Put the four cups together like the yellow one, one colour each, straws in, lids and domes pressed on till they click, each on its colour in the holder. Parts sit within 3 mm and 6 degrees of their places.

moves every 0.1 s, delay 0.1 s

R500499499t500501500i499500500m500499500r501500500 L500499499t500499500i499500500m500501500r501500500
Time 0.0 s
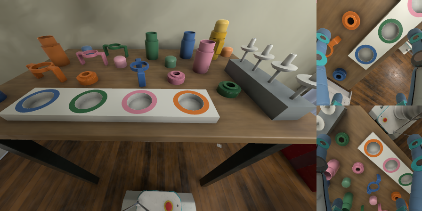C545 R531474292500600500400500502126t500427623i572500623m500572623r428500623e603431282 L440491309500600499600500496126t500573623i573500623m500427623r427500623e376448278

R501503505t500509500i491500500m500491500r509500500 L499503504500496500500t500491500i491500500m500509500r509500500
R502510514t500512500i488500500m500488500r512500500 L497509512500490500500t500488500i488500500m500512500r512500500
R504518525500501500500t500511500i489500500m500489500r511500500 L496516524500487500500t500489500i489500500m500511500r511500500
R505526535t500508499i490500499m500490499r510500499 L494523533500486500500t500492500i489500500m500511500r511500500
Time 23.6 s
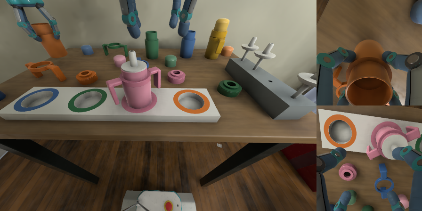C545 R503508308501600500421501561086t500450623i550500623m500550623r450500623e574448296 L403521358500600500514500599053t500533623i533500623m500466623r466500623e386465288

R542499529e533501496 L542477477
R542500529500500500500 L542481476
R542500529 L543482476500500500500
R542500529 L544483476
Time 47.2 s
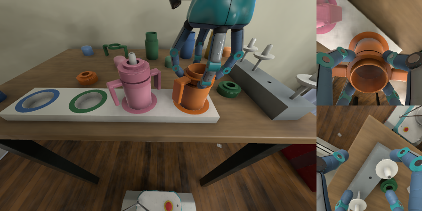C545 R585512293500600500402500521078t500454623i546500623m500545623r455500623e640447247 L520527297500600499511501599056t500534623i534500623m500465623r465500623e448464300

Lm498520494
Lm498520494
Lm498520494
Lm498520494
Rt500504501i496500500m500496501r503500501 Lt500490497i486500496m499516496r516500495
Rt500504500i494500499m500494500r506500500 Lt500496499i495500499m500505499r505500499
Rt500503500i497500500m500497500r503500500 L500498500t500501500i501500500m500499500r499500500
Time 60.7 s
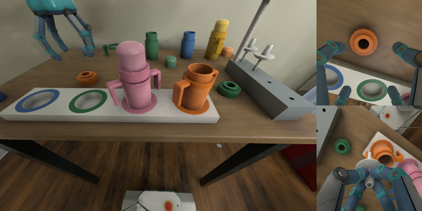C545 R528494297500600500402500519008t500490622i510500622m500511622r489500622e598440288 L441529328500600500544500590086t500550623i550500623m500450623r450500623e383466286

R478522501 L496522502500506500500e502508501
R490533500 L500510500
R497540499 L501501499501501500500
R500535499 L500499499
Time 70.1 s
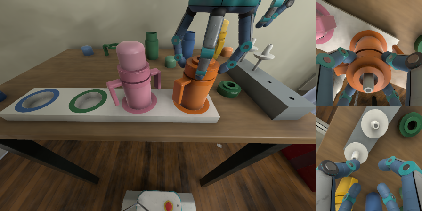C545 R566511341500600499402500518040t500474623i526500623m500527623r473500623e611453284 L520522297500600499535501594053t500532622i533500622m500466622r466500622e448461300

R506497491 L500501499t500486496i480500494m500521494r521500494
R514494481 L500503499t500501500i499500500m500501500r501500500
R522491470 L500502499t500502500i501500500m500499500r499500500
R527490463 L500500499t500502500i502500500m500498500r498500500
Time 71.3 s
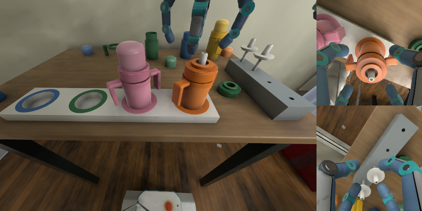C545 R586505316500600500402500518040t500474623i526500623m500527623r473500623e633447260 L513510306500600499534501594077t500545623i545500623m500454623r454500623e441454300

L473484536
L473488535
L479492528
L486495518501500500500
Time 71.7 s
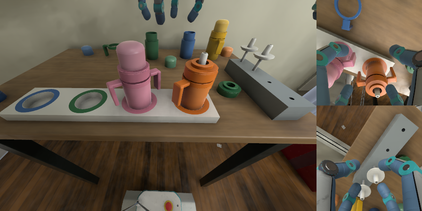C545 R585505316500600500402500518040t500474623i526500623m500527623r473500623e633447260 L503505321500600499535501594077t500545623i545500623m500454623r454500623e433452301

L493497508
L498498502
hold
L500499499
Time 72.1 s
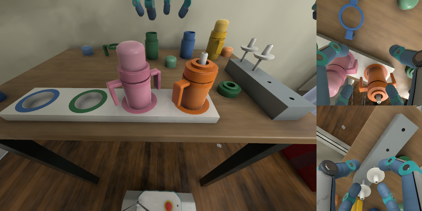C545 R585505316500600500402500518040t500474623i526500623m500527623r473500623e633447260 L501504324500600500535500594077t500545623i545500623m500454623r454500623e432452301

hold
B500500505
B501500515
B502500527
R499498499 L499499499 B502501537
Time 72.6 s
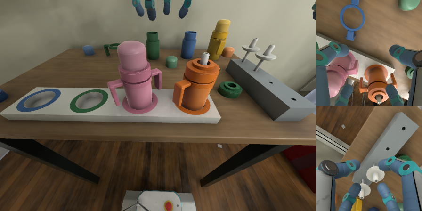C545 R585505316500600500402500518040t500474623i526500623m500527623r473500623e632447262 L501504324500600500535500594077t500545623i545500623m500454623r454500623e431452300

B502502546
R499499500 B502504553
L499499500 B503506560
B504508565
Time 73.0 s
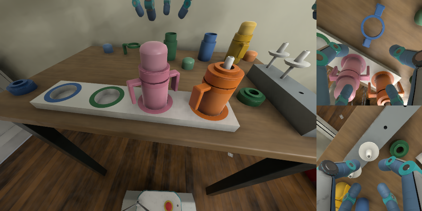C545 R585505316500600500402500518040t500474623i526500623m500527623r473500623e631447265 L500504324500600500535500594077t500545623i545500623m500454623r454500623e429452299

R499499501 B504510567
B504512567
B505515570
L499499501 B506518571
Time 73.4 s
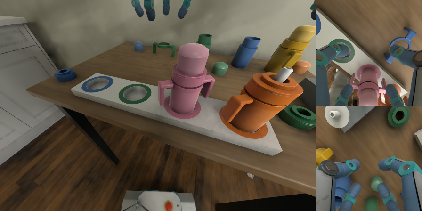C545 R585505316500600500402500518040t500474623i526500623m500527623r473500623e632447261 L500504323500600500535500594077t500545623i545500623m500454623r454500623e431452301

B506520570
B507523567
B507526562
B507528551
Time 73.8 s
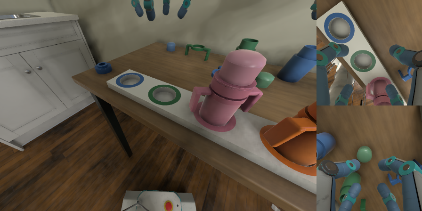C545 R585505316500600500402500518040t500474623i526500623m500527623r473500623e631447265 L500504324500600500535500594077t500545623i545500623m500454623r454500623e429452300

B507530543
B506533532
R500499500 B505535519
B504536515
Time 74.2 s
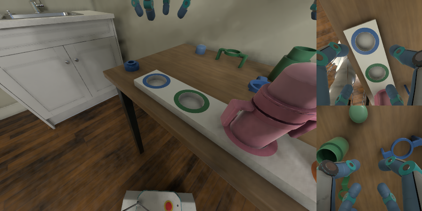C545 R585505316500600500402501518040t500474623i526500623m500527623r473500623e632447263 L500505324500600500535500594077t500545623i545500623m500454623r454500623e431452300

R500498497 B503537507
B501538499
L501498498
hold
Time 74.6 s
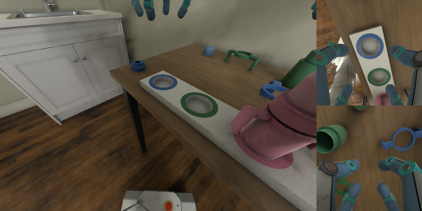C545 R585505316500600500402500518040t500474623i526500623m500527623r473500623e633447260 L500504324500600500535500594077t500545623i545500623m500454623r454500623e431452301

hold
hold
hold
hold
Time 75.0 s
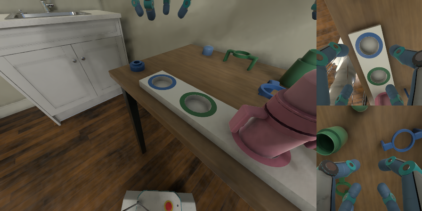C545 R585505316500600500402500518040t500474623i526500623m500527623r473500623e633447261 L500504324500600500535500594077t500545623i545500623m500454623r454500623e431452301

hold
hold
hold
R510501495500504500500t500499500i501500500m500501500r499500500 L492498504 B500500500
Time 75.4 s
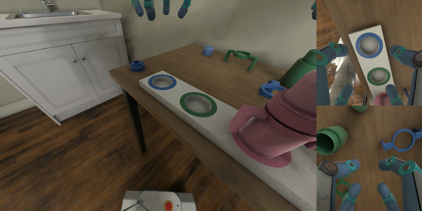C545 R585505316500600500402500518040t500474623i526500623m500527623r473500623e633447260 L500504323500600500535500594077t500545623i545500623m500454623r454500623e431452301

R521504491500507500500t500490500i510500500m500510500r490500500 L482498511
R533508487500508500500t500482500i518500500m500518500r482500500 L472499519
R542510485500508500500t500478500i522500500m500522500r478500500 L466499522
R547511483500508500500 L461498525
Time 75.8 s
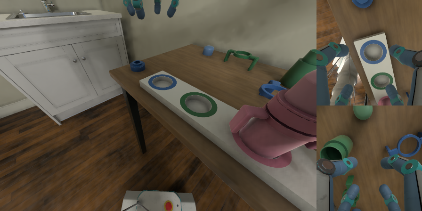C545 R596508312500600500404500528062t500462624i537500623m500537624r463500624e638447250 L491504330500600500534500594077t500545623i545500623m500454623r454500623e423453301

R548511482500509500500 L459498526
R548511482500509500500 L458499527
R548511482500508500500 L459499527
R547511482500508500500 L460498527
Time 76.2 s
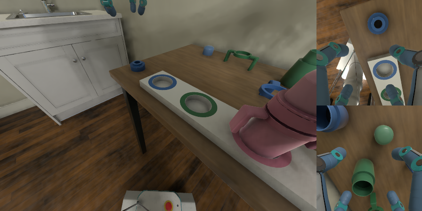C545 R618513305500600499409500540086t500450623i549500623m500550623r450500623e643446236 L473504342500600500535500594077t500545623i545500623m500454623r454500623e414454299

R544511483501509500500 L460498527
R535508487501509500500 L460498526
R524505491500508500500 L463499524
R512502495 L471499519
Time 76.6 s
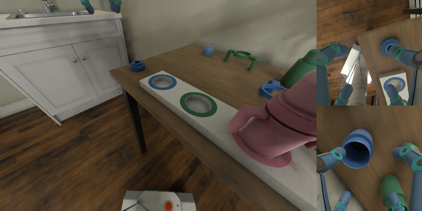C545 R635518298499600500415499552087t500450623i550500623m500550623r450500623e644445228 L455504354500600500534500594077t500545623i545500623m500454623r454500623e409454298

R504500498 L481499513
L491498506
hold
L500498499
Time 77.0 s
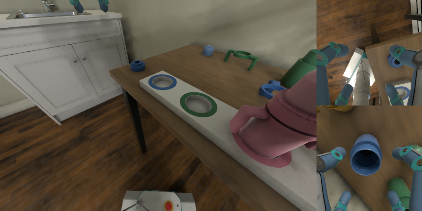C545 R637518298500600500416500554087t500450623i550500623m500550623r450500623e644445227 L448504359500600500534500594077t500545623i545500623m500454623r454500623e409454298

hold
hold
hold
R499498500
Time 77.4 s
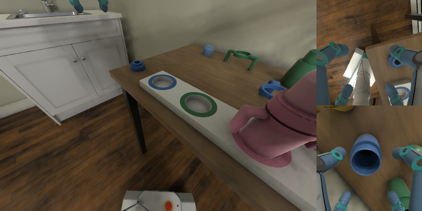C545 R637518298500600500416500554087t500450623i550500623m500550623r450500623e644445227 L448504359500600500535500594077t500545623i545500623m500454623r454500623e409454298

L501498499
hold
hold
hold
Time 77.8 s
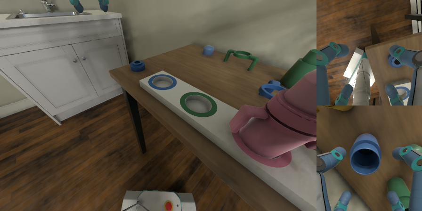C545 R637518298500600500416500554087t500450623i550500623m500550623r450500623e644445228 L448504359500600500535500594077t500545623i545500623m500454623r454500623e409454298

R502501496t500505500i495500500m500495500r505500500
R505504493
R506507492i495500500
R504511494t500504500i495500500m500495500r505500500 L499498499
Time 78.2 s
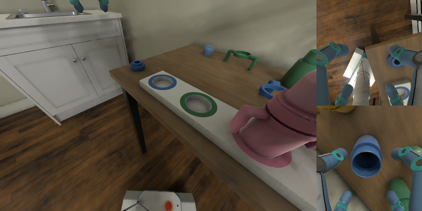C545 R638520296500600500416500554079t500454623i546500623m500546623r454500623e644445226 L449504359500600500535500594077t500545623i545500623m500454623r454500623e409454298

R502515497t500504500i495500500m500495500r505500500
R501518499t500504500i495500500m500495500r505500500
R501519499t500505500i495500500m500495500r505500500 L500499499
R500517500t500505500i495500500m500495500r505500500
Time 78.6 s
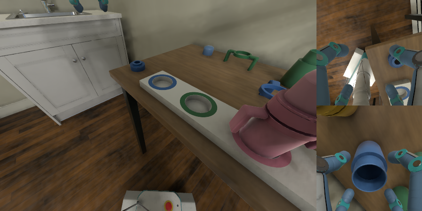C545 R639527295500600500416500554070t500458623i541500623m500541623r459500623e645447228 L448504359500600500535500594077t500545623i545500623m500454623r454500623e409454298

R500512500t500505500i495500500m500495500r505500500
R500508499t500505500i495500500m500495500r505500500
Rt500506500i495500500m500495500r505500500
Rt500506500i495500500m500495500r505500500
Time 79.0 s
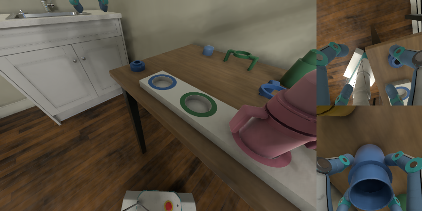C545 R639533295499600500416500554059t500464624i536500623m500536623r464500623e645449229 L448504359500600500535500594077t500545623i545500623m500454623r454500623e409454298

Rt500501500i499500500m500499500r501500500
Rt500506498i491500498m500491498r509500498
R500498499t500511496i484500495m500483495r517500495
R499491499t500516494i478500492m500478492r522500492
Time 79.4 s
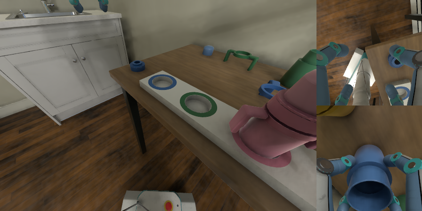C545 R639533295499600500416500554056t500466623i534500623m500535623r465500623e645448229 L448504359500600500534500594077t500545623i545500623m500454623r454500623e409454298

R496482500t500515495i479500493r521500493
R486475502m500479493
R473473504
R460476506
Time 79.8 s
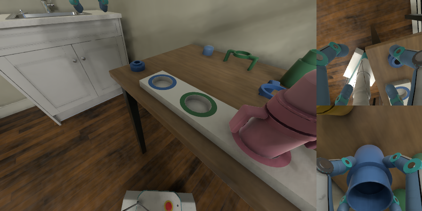C545 R635525296500600500416500554054t500467623i533500623m500534623r466500623e644446228 L448504359500600500535500594077t500545623i545500623m500454623r454500623e409454298

R451481507e497498516
R448486508e495499524
R446488509
R446491508499500500500
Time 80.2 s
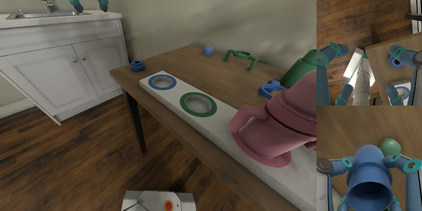C545 R613518300500600500416500554054t500467623i533500623m500534623r466500623e643446237 L448504359500600500535500594077t500545623i545500623m500454623r454500623e409454298

R446493508
R446494509500500500500
R446495509
R446496509
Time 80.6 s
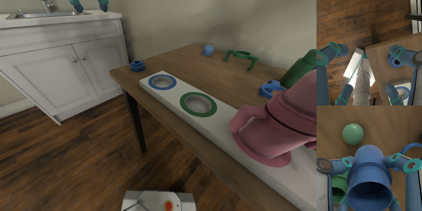C545 R589515304500600500416500554054t500467623i533500623m500534623r466500623e637449254 L448504359500600500535500594077t500545623i545500623m500454623r454500623e409454298

R446497508e475503542
R446498509
R446499509
R446499509
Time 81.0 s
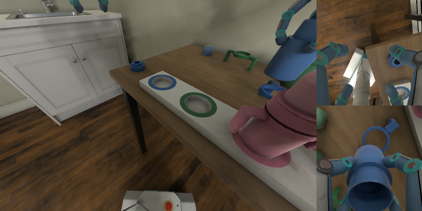C545 R565515308500600500416500554054t500467623i533500623m500534623r466500623e625451272 L448504359500600500534500594077t500545623i545500623m500454623r454500623e409454298

R446499508
R445500508e457503533
R445501509e453501530
R446502509
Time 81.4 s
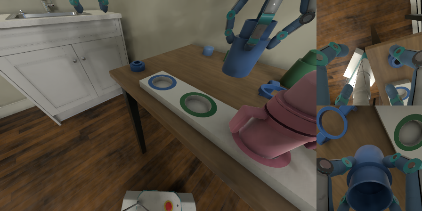C545 R541515312500600500416500554054t500467623i533500623m500534623r466500623e605453287 L448504359500600500535500594077t500545623i545500623m500454623r454500623e409454298

R446503508
R446505508
R447506509
R452507508
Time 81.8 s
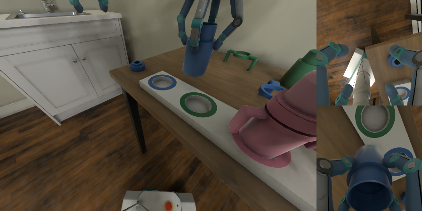C545 R516518316500600499416500554054t500467623i533500623m500534623r466500623e583456296 L448504359500600500535500594077t500545623i545500623m500454623r454500623e409454298

R460509506
R475513503
R489514501
R497509500
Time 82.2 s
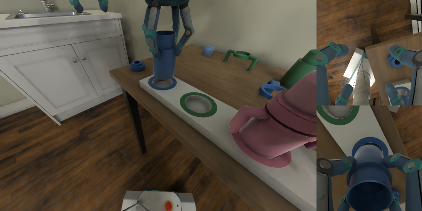C545 R502523318500600500416500554054t500467623i533500623m500534623r466500623e571460297 L448504359500600500535500594077t500545623i545500623m500454623r454500623e409454298

hold
hold
hold
hold
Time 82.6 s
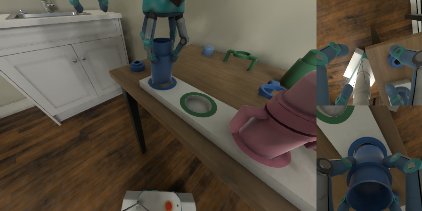C545 R501525318500600500416500554054t500467623i533500623m500534623r466500623e571461297 L448504359500600500535500594077t500545623i545500623m500454623r454500623e409454298

hold
R501501500
R502504502e500499500
R502507501
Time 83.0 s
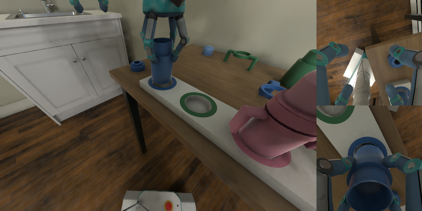C545 R502526319500600500416500554054t500467623i533500623m500534623r466500623e571461297 L448504359500600500535500594077t500545623i545500623m500454623r454500623e409454298

R501508500
R500510499
R500509499
R500507499
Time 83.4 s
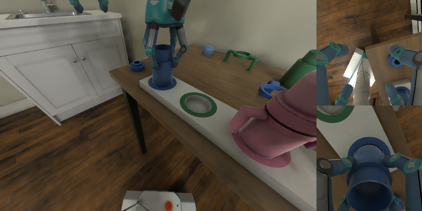C545 R502530319500600500416500554054t500467623i533500623m500534623r466500623e570463297 L448504359500600500535500594077t500545623i545500623m500454623r454500623e409454298

R500504499
R500501499
hold
hold
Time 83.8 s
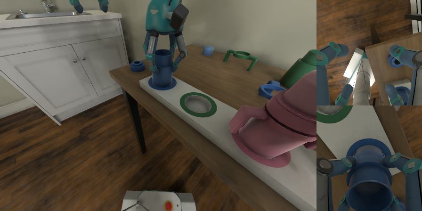C545 R502532319500600500416500554054t500467623i533500623m500534623r466500623e570464297 L448504359500600500535500594077t500545623i545500623m500454623r454500623e409454298

Rt500507498i489501497m500489497r511501497
R500498499t500501500i499500500m500499500r501500500
Rt500499500i501500500m500501500r499500500
Rt500497500i503500500m500503500r497500500
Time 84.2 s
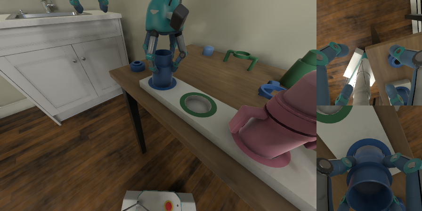C545 R502532319500600500416500554056t500466623i534500623m500535623r465500623e570464297 L448504359500600500535500594077t500545623i545500623m500454623r454500623e409454298

R500498499t500496500i503500500m500503500r497500500
R500495499t500492500i508500500m500508500r492500500
R500487499t500486500i514500500m500513500r486500500
R501478499m500512500r488500500
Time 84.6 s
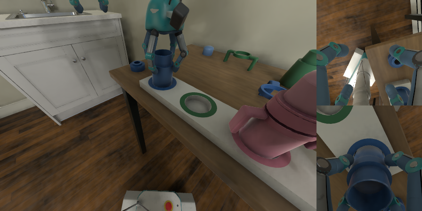C545 R502531319500600500416500554067t500460623i539500623m500540623r460500623e571463297 L448504359500600500535500594077t500545623i545500623m500454623r454500623e409454298

R506471497
R513468495500498500500
R525473492500494500500
R535482488500489500500
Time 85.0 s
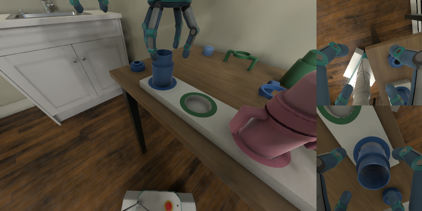C545 R506519318499600500414499552086t500450623i550500623m500550623r451500623e578456296 L448504359500600500535500594077t500545623i545500623m500454623r454500623e409454298

R543492485500487500500e542493491
R547499484500486500500e546494487
R548505484500486499500
R548509484500487499500
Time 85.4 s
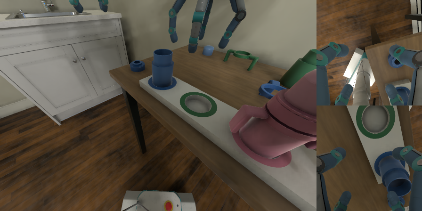C545 R525516312499600500406499534087t500450623i550500623m500550623r450500623e598454291 L448504359500600500535500594077t500545623i545500623m500454623r454500623e409454298

R547512484499487500500
R546513485499487500500
R546514485500487500500
R545515485500487500500
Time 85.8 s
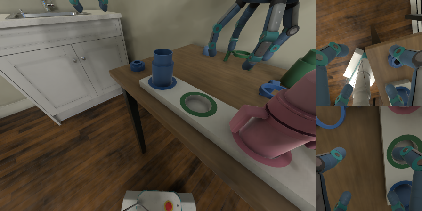C545 R546522306499600500401499514087t500450623i550500623m500550623r450500623e617456280 L448504359500600500535500594077t500545623i545500623m500454623r454500623e409454298

R543516485500486499500
R540516486500486499500e529500471
R532513489500487500500e521499476
R522509493500488500500
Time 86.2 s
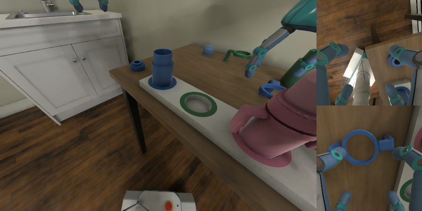C545 R565529300500600500400500493087t500450623i550500623m500550623r450500623e629457268 L448504359500600500534500594077t500545623i545500623m500454623r454500623e409454298

R511504496500492500500
hold
hold
hold
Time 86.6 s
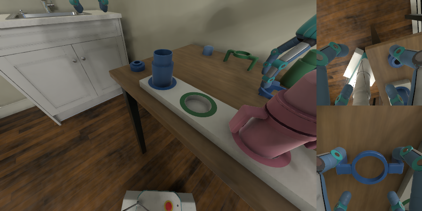C545 R569531298500600500401500483087t500450623i550500623m500550623r450500623e631458266 L448504359500600500534500594077t500545623i545500623m500454623r454500623e409454298

R500501500t500506500i495500500m500495500r505500500
R499504500
R499507499i495500500m500495500r505500500
R500508499t500504500i495500500m500495500r505500500
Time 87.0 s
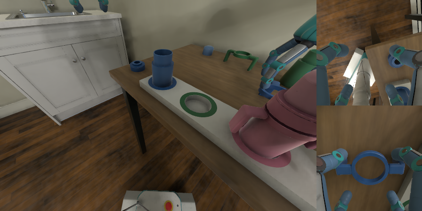C545 R569533299500600500401500484079t500455623i546500623m500546623r454500623e631459266 L448504359500600500535500594077t500545623i545500623m500454623r454500623e409454298

R500508499t500505500i495500500m500495500r505500500
R499508499i495500500m500495500r505500500
R499506499t500505500i495500500m500495500r505500500
R500503499t500505500i495500500m500495500r505500500
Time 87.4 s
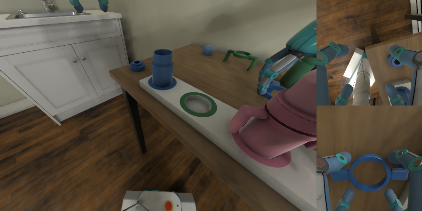C545 R568537298500600500401500484069t500459623i541500623m500541623r459500623e631461267 L448504359500600500535500594077t500545623i545500623m500454623r454500623e409454298

Rt500505500i495500500m500495500r505500500
Rt500505500i495500500m500495500r505500500
Rt500505500i495500500m500495500r505500500
Rt500500499i498500500m500500499r501500500
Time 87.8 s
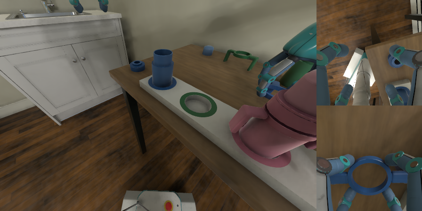C545 R569538298500600500401500484060t500464623i537500623m500537623r463500623e631461267 L448504359500600500535500594077t500545623i545500623m500454623r454500623e409454298

R500498500t500505498i492500498m500492498r508500498
R500491500t500511497i485500496m500484496r516500496
R498483500500501500500t500516496i479500493m500478494r522500493
R489476502500505500500i480500494
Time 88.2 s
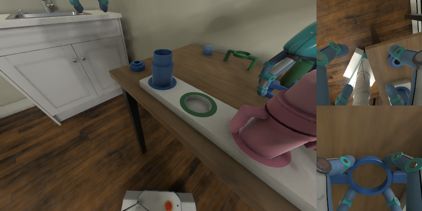C545 R569535299500600500401500484057t500466623i535500623m500536623r465500623e631460267 L448504359500600500535500594077t500545623i545500623m500454623r454500623e409454298

R479471505500510500500t500514496
R473471507500514500500
R470473508500516500500
R467475509500517500500e474488523
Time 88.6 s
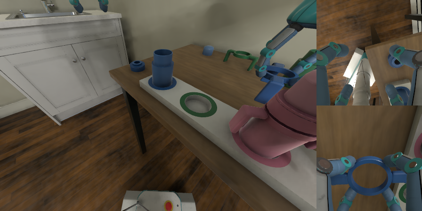C545 R559524301500600500400500501056t500466623i535500623m500536623r465500623e624456274 L448504359500600500535500594077t500545623i545500623m500454623r454500623e409454298

R465477510500517500500e473490523
R465479510500516500500e471493522
R465480510500516500500e468491521
R464482510500517500500
